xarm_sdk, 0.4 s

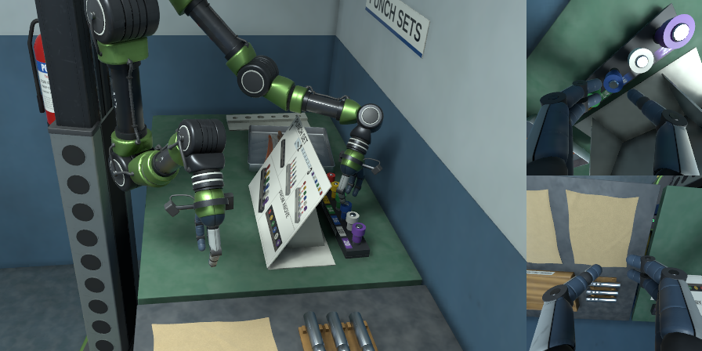R 307 -479 1098, 0 0 -100, -37 93 0, 34, tips 0 -26 146, 12 25 147, -12 25 147. L 631 20 940, -1 3 -100, -52 -86 -2, 36, tips 0 27 146, 12 -26 146, -12 -26 147. Base. Camera 453 -1310 1798, -5 85 -52, 100 8 4
right.set_servo_cartesian([306.8, -478.8, 1097.7, -180.0, -0.2, -158.2])
right.set_gripper_position(229)
right.move_thumb(0.0, -26.0, 145.5)
right.move_index(11.5, 25.0, 146.6)
right.move_middle(-11.5, 25.3, 146.5)
left.set_servo_cartesian([631.5, 19.8, 939.7, -178.8, 1.2, -31.0])
left.set_gripper_position(243)
left.move_thumb(0.0, 27.4, 145.5)
left.move_index(11.5, -25.5, 146.2)
left.move_middle(-11.5, -25.8, 146.6)
base.move(0.0, 0.0, 0.0)

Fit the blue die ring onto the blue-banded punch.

right.set_servo_cartesian([306.9, -478.8, 1097.6, -179.9, -0.2, -158.2])
right.set_gripper_position(231)
right.move_thumb(0.0, -26.2, 145.8)
right.move_index(11.5, 25.3, 146.8)
right.move_middle(-11.5, 25.6, 146.7)
left.set_servo_cartesian([632.8, 27.6, 968.2, -180.0, 0.6, -21.6])
left.set_gripper_position(400)
left.move_thumb(0.0, 40.1, 145.7)
left.move_index(11.5, -38.7, 146.5)
left.move_middle(-11.5, -38.8, 146.9)
base.move(-0.1, 0.1, 0.0)
